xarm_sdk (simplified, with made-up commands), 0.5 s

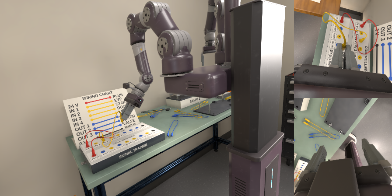R 301 -401 1182, 0 0 -100, -71 -71 0, 94. L 305 327 996, 5 68 -73, 100 -1 6, 10. Base. Camera -383 631 1240, 81 -54 -22, -57 -81 -12
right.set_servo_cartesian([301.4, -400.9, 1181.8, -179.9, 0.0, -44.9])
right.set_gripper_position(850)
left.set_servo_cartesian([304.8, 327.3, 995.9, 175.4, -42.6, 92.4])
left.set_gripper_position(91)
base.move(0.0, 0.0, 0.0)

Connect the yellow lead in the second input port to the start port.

right.set_servo_cartesian([301.3, -400.3, 1182.0, -179.9, 0.0, -44.9])
left.set_servo_cartesian([299.4, 343.5, 973.3, 179.6, -44.9, 90.2])
left.set_gripper_position(0)
base.move(0.0, 0.1, 0.0)
